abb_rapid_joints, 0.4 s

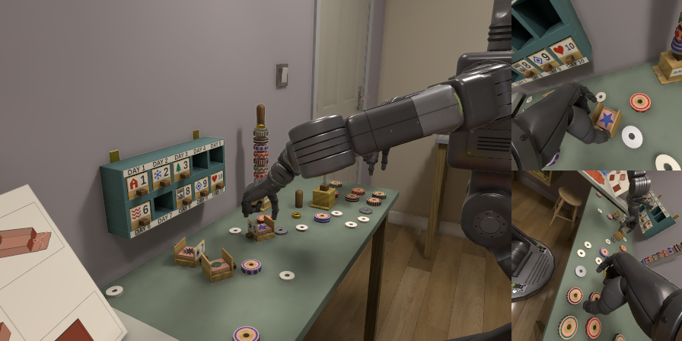R joints 67 79 -85 130 93 -45 -32, 301 -217 132, 0 0 -100, 26 97 0, 45, tips 15 6 124, 15 88 125, 6 44 74, -10 40 66, -21 39 59. L joints 74 47 -98 104 32 -60 100, 522 193 70, 7 -20 -98, -94 -33 0, 44, tips 15 -6 125, 14 -87 125, 7 -44 74, -10 -40 66, -21 -39 60. Torso joints 308. Base. Camera 13 1037 499, 50 -81 -29, -85 -52 -1
T_ROB_R: MoveAbsJ [67.2,79.2,-85.4,129.9,92.8,-45.2,-32.2], vmax, fine, tool0;
T_ROB_R: g_MoveTo 44.6;
T_ROB_R: Set_thumb [15.2,5.9,124.4];
T_ROB_R: Set_index [15.3,87.6,125.4];
T_ROB_R: Set_middle [6.5,43.6,73.8];
T_ROB_R: Set_ring [-9.8,40.2,65.9];
T_ROB_R: Set_little [-21.2,39.4,59.3];
T_ROB_L: MoveAbsJ [73.9,47.4,-98.0,103.6,32.2,-59.8,100.2], vmax, fine, tool0;
T_ROB_L: g_MoveTo 44.0;
T_ROB_L: Set_thumb [14.9,-6.3,124.6];
T_ROB_L: Set_index [14.5,-87.1,125.3];
T_ROB_L: Set_middle [6.6,-43.6,73.6];
T_ROB_L: Set_ring [-10.3,-40.4,66.2];
T_ROB_L: Set_little [-21.3,-38.7,59.7];
Set_torso [308.2];
Set_base [0.0,0.0,0.0];

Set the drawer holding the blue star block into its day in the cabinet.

T_ROB_R: MoveAbsJ [67.1,79.2,-85.5,129.8,92.7,-45.1,-32.2], vmax, fine, tool0;
T_ROB_R: g_MoveTo 44.8;
T_ROB_R: Set_thumb [15.2,6.0,124.4];
T_ROB_R: Set_index [15.4,87.8,125.4];
T_ROB_R: Set_middle [6.5,43.6,73.9];
T_ROB_R: Set_ring [-9.9,40.3,65.5];
T_ROB_R: Set_little [-20.9,39.4,59.3];
T_ROB_L: MoveAbsJ [75.8,52.5,-101.2,99.2,42.8,-36.2,79.5], vmax, fine, tool0;
T_ROB_L: g_MoveTo 44.4;
T_ROB_L: Set_thumb [14.9,-5.7,124.6];
T_ROB_L: Set_middle [6.6,-43.6,73.7];
T_ROB_L: Set_ring [-10.4,-40.2,65.4];
T_ROB_L: Set_little [-20.5,-38.8,59.3];
Set_base [0.0,-0.1,0.0];
